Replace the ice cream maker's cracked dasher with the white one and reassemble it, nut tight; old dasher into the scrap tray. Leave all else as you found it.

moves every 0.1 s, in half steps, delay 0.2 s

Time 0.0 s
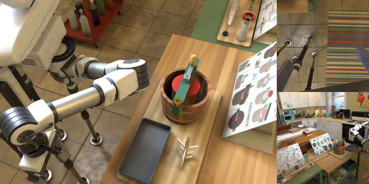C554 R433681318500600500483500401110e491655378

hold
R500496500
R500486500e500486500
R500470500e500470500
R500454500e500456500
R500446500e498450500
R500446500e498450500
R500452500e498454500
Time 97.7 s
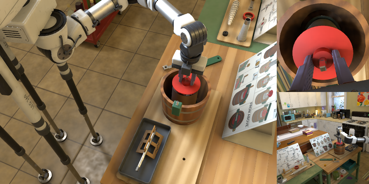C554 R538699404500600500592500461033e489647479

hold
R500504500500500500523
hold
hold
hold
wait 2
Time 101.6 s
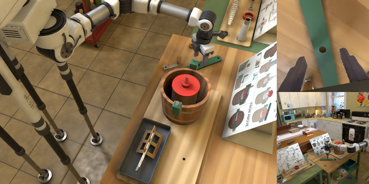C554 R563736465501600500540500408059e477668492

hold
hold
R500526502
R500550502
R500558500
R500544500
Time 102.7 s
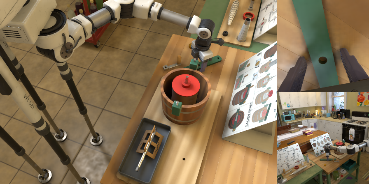C554 R563746465500600500540500408059e478673490

R500500500500500500460
R500500500500500500460
R500500500500500500460
hold
hold
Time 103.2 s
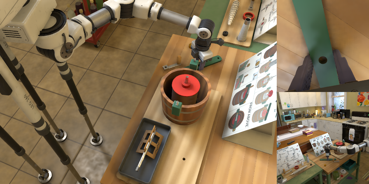C554 R563746465500600500540500408036e478673490

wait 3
R500470500500496500500
R500438500500492500500
R500402498500486498500
R497386496498480500500e499450506
R499376492500478500500e499446504
R498376488500478500500
R493376483500478500500
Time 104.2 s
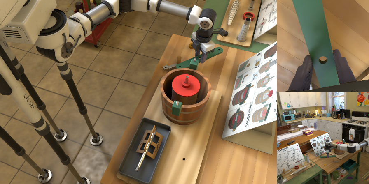C554 R563730465501600500548500412036e477665492

R490378479500478500500
R489380471500478500500
R486384464500478502500
R480392451498478502500
R475400437498478500500
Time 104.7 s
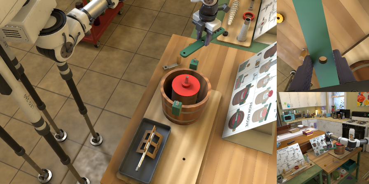C554 R561699461501600500564500423036e477650492

R469420422500478500500
R463440409500478500500
R456470396500480500500
R453492390500480500500
R453510388500478500500
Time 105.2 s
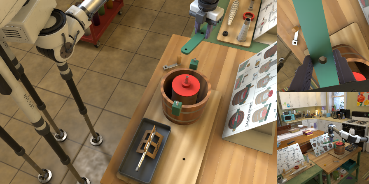C554 R554677444500600500578500437036e478637487

R455516388498478500500
R455526390498478502500
R456532396498478502500
R466540418498482500500
R477542447498486500500
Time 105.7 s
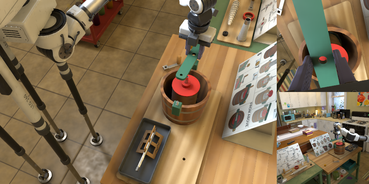C554 R543679416500600501588500453036e483634482

R490528475
R497510492500498500500
hold
hold
R500508500
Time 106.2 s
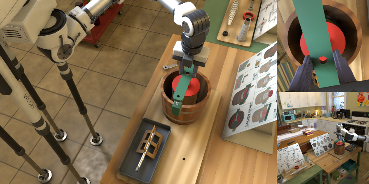C554 R538687404500600500593500462036e487636478

R500518500
R498526500
R500526502
R500526502
R500526500
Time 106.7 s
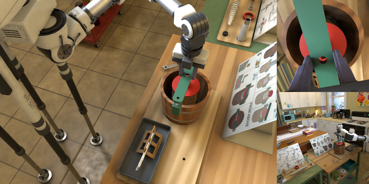C554 R538690404500600500592500462036e487637478

R498524500
R500522500
R500514500
hold
hold
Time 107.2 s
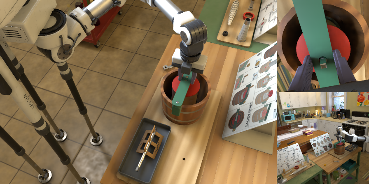C554 R538697404500600500592500462036e488640479

R500502500500500500522
hold
hold
hold
hold
hold
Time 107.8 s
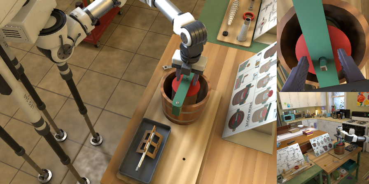C554 R538697404500600500592500462057e488641479

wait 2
R500472500
R500446502500498500500
R503436520500492500500
R509450541500482500500
R516474572500470500500
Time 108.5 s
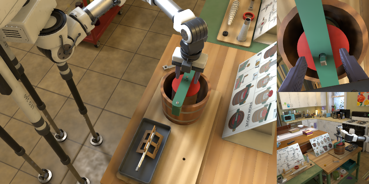C554 R538692404500600500593500462058e487638478

R522492596500464500500
R522504610500460500500
R522510610500460500497
R524514608500458500500
R524518608500460500500
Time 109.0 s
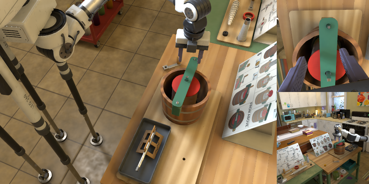C554 R542686422500600500599500486058e478636486

R524518608502460500500
R522520608502460500500
R524522608500460500500
R524526608500460500500
R524532606500460500500
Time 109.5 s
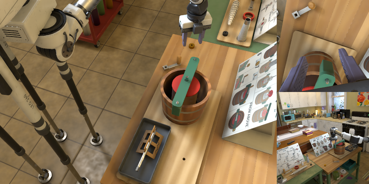C554 R547690449500600500598500521055e470638494

R521538602502458500497
R520546598502460500500
R520552594502460500500
R519562590500460498500
R518572582500460498500
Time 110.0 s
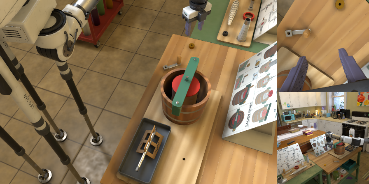C554 R553699475499600500584500554055e466643497

R516584570500460500500
R514592559502460500500
R511600545502460500500
R507602531502460500500
R505590515500466498500
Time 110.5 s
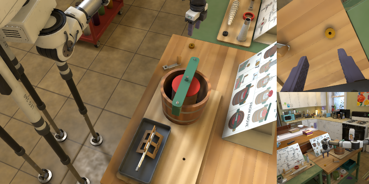C554 R557718495499600500561501580052e468653498

R501570508500474498500
R500540502
R500514500502494500500
hold
R500498500500500500500
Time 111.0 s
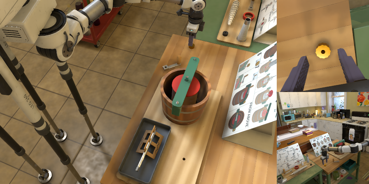C554 R558737499500600500538500592052e469663497

R500500500
hold
R500512500
R502528500
R502542500
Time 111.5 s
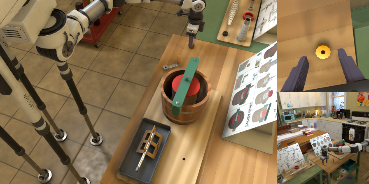C554 R558737499500600500538500593052e469663497

R500542500
R500530500
hold
hold
hold
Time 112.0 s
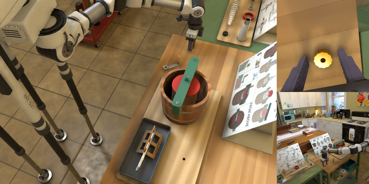C554 R558746499500600500538500593052e470667497

R500500500500500500460
R500500500500500500460
R500500500500500500460
R500500500500500500460
R500500500500500500464
hold
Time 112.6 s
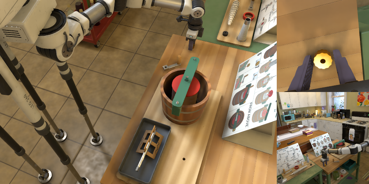C554 R558746499500600500538500593029e471667496

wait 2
R500470500500494500500
R500438498500486500500
R497402492500474500500
R495388483500464500500
R493382471500458500500
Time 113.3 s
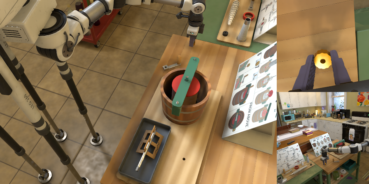C554 R558738499500600500532500595027e470664497

R489386457498458500500
R485392444498458500500
R483398432498458502500
R481408420500458502500
R477418411500458502500e494452491
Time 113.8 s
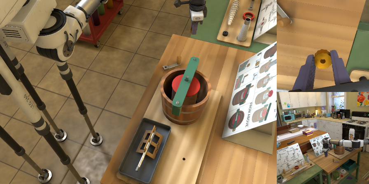C554 R556710489501600500497500600027e466649499

R476430403500458500500
R475438397498456500500
R474446393498456500500
R471454389498458500500
R471462385498458500500e515474481
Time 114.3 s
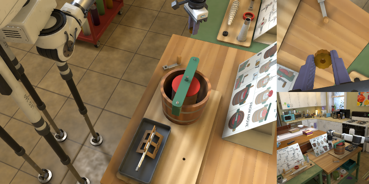C554 R550691466500600500461500592027e465636496

R470468383498458500500e523490482
R470474381498458502500e531492477
R470478383500458502500e538502473
R470478381500458500500e541496467
R470478381500458500500e547500464
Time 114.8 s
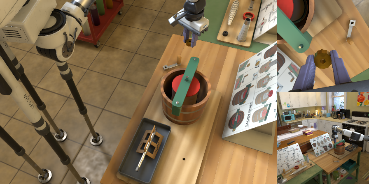C554 R542683437500600500430500572027e469629491

R470480381498456500500e550498457
R470482381498456500500e548490449
R468486382498458500500e551492443
R468486382500458500500e555496438
R468492382500458502500e553492430
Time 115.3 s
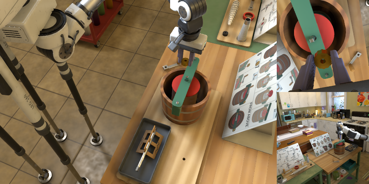C554 R535678408500600500409500542027e480628481

R471498385500458502500
R477510409498466500500
R483518436498474498500
R493516469498486500500
hold
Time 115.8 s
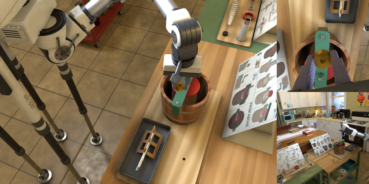C554 R528678381500600500400500510027e492624464

R500500500
hold
hold
R500520500
R500540500
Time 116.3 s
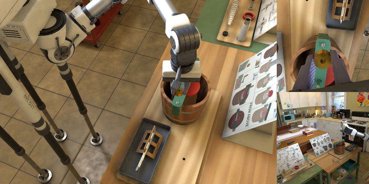C554 R527679378500600500400500506027e493624462

R498548500
R500542500
R498534500
R500530500
R500526500
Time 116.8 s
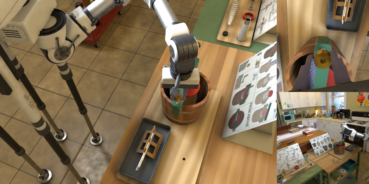C554 R527688378500600500400500506027e494627462

R500524500
R500514500
R500506500
hold
hold
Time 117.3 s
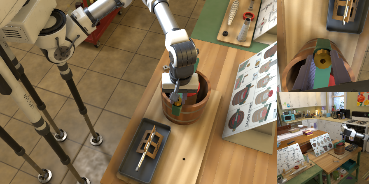C554 R527693378500600500400500506027e495630462

R500502500500546498500e507520503
R500502500500590498500
R500502500500616498500
R500504500500618498500
R500504500500620498500
R500504498500620498500
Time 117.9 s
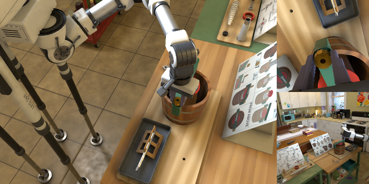C554 R527693378500600500420500560027e496634463

R500504498500620498500e509538503
R500504498498620498500
R500504498498620500500
R500504498498620500500
R500504498498620500500
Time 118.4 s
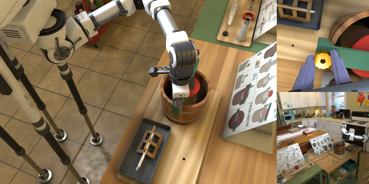C554 R527693379500600500510500600027e499642463

R500504498498620500500
R500504498498620500500
R500504498498620500500
R499504496498620500500
R497504496498620500500e500500500
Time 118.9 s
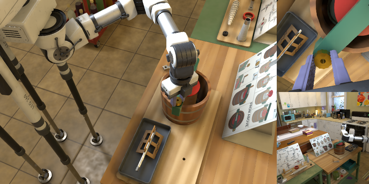C554 R527693379500600500590500544027e500647463

R498504498498622500500
R498504498500622500500
R498504498500620500500
R498504498498620500500e502508498
R498504498500620500500e496484503
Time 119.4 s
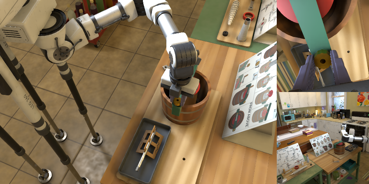C554 R527693379500600501584500445027e500649463

R498504498500620500500
R498504498500620500500
R498504498500620500500
R498504498500620500500e498498502
R498504500500620500500e496482501
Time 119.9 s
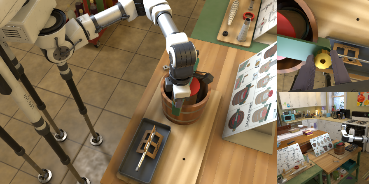C554 R527694379500600500497500400027e500649463

R498504500500620500500
R498504500500612500500
R498504500500576500500
hold
hold
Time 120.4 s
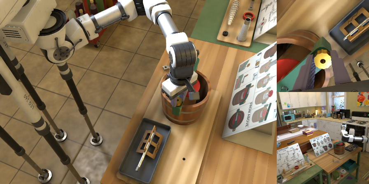C554 R527694378500600500416500446027e500649463

hold
R498504500500502500510
hold
hold
hold
hold
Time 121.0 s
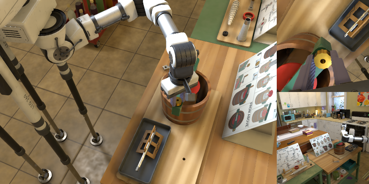C554 R527694378500600500412500453027e500650463

hold
R500498500500474500500
R500498500500430500500
R500498500500394500500
R500500500500382500500
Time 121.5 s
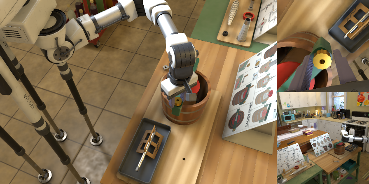C554 R527694379500600500418500443037e500650463

R500500500500380500500
R502500500500378500500
R500498500500378502500
R500498500500378502500
R500498500498380500500
